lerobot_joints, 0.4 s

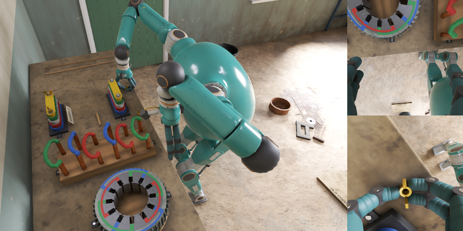R joints 128 91 -114 138 -93 65 96, 364 -262 0, 1 0 -100, -90 44 0, 10, tips 0 -16 130, 12 12 131, -12 11 131. L joints 127 121 -56 130 -47 113 -41, 268 357 271, 0 0 -100, 0 -100 0, 126, tips 0 75 145, 12 -74 147, -12 -74 147. Torso joints 372. Base. Camera 391 832 846, -20 -69 -70, -97 25 3
{"right_j1.pos": 127.7, "right_j2.pos": 91.5, "right_j3.pos": -113.5, "right_j4.pos": 138.0, "right_j5.pos": -92.6, "right_j6.pos": 64.5, "right_j7.pos": 96.2, "right_grip.pos": 8, "right_thumb_x.pos": 0.0, "right_thumb_y.pos": -15.7, "right_thumb_z.pos": 130.0, "right_index_x.pos": 11.5, "right_index_y.pos": 12.2, "right_index_z.pos": 131.0, "right_middle_x.pos": -11.5, "right_middle_y.pos": 10.7, "right_middle_z.pos": 130.9, "left_j1.pos": 127.5, "left_j2.pos": 120.9, "left_j3.pos": -55.7, "left_j4.pos": 130.2, "left_j5.pos": -47.2, "left_j6.pos": 113.4, "left_j7.pos": -40.7, "left_grip.pos": 100, "left_thumb_x.pos": 0.0, "left_thumb_y.pos": 75.1, "left_thumb_z.pos": 145.4, "left_index_x.pos": 11.5, "left_index_y.pos": -74.1, "left_index_z.pos": 146.5, "left_middle_x.pos": -11.5, "left_middle_y.pos": -74.1, "left_middle_z.pos": 146.5, "t1.pos": 371.5, "forward.pos": 0.0, "left.pos": 0.0, "turn_left.pos": 0.0}

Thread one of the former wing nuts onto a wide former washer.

{"right_j1.pos": 127.5, "right_j2.pos": 91.4, "right_j3.pos": -113.6, "right_j4.pos": 137.9, "right_j5.pos": -92.8, "right_j6.pos": 64.4, "right_j7.pos": 96.2, "right_grip.pos": 0, "right_thumb_x.pos": 0.0, "right_thumb_y.pos": -12.2, "right_thumb_z.pos": 127.1, "right_index_x.pos": 11.5, "right_index_y.pos": 8.7, "right_index_z.pos": 129.1, "right_middle_x.pos": -11.5, "right_middle_y.pos": 7.7, "right_middle_z.pos": 129.3, "left_j1.pos": 127.5, "left_j2.pos": 120.8, "left_j3.pos": -55.7, "left_j4.pos": 130.2, "left_j5.pos": -47.2, "left_j6.pos": 113.5, "left_j7.pos": -40.7, "left_grip.pos": 100, "left_thumb_x.pos": 0.0, "left_thumb_y.pos": 75.1, "left_thumb_z.pos": 145.4, "left_index_x.pos": 11.5, "left_index_y.pos": -74.1, "left_index_z.pos": 146.5, "left_middle_x.pos": -11.5, "left_middle_y.pos": -74.1, "left_middle_z.pos": 146.5, "t1.pos": 371.4, "forward.pos": 0.0, "left.pos": 0.0, "turn_left.pos": 0.0}
